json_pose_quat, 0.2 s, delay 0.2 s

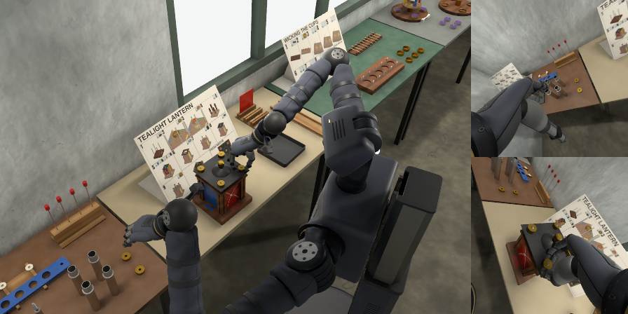R 432 -139 188, 0 0 -100, 93 37 0, 16, tips 16 30 124, 24 62 126, 6 62 125, -10 41 57, -22 40 52. L 443 343 347, 0 0 -100, -100 0 0, 96, tips 15 12 123, 21 -106 124, 4 -106 125, -13 -107 122, -28 -104 102. Base. Camera -26 826 1287, 32 -64 -70, -90 -45 0
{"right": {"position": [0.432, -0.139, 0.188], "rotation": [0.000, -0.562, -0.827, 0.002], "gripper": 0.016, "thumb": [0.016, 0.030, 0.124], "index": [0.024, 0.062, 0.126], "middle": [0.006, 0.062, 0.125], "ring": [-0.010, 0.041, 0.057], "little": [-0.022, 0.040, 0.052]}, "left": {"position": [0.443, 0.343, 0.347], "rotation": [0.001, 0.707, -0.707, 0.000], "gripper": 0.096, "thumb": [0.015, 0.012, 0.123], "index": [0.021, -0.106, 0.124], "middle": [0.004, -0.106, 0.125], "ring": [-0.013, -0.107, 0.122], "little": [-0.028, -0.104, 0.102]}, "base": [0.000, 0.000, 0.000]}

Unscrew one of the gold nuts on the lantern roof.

{"right": {"position": [0.433, -0.139, 0.189], "rotation": [0.001, -0.296, -0.955, -0.001], "gripper": 0.001, "thumb": [0.016, 0.043, 0.120], "index": [0.023, 0.054, 0.124], "middle": [0.006, 0.056, 0.123], "little": [-0.022, 0.041, 0.051]}}
